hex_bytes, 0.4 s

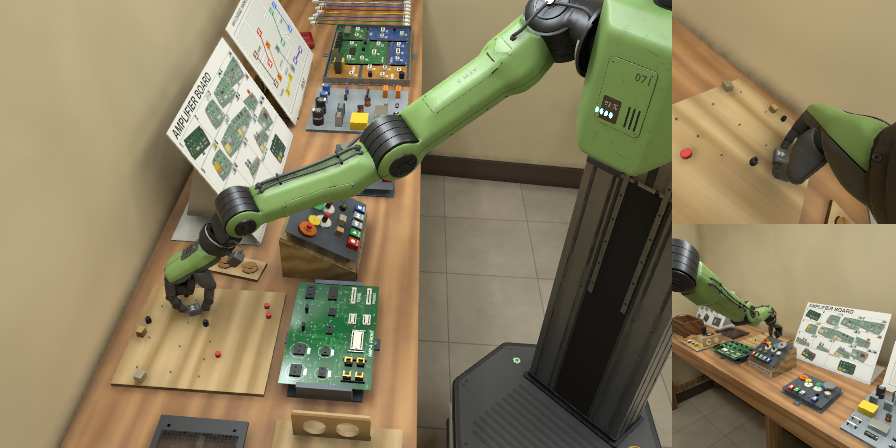R -281 870 814, 1 100 -6, -100 0 -5, 15, tips 14 26 124, 15 68 126, 6 44 70, -10 40 63. Base. Camera 894, -1 64 77, 100 2 0

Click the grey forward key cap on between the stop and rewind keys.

80E7FA7D98007E07D7D2880080080080280E7FF80280182580080082C800800800
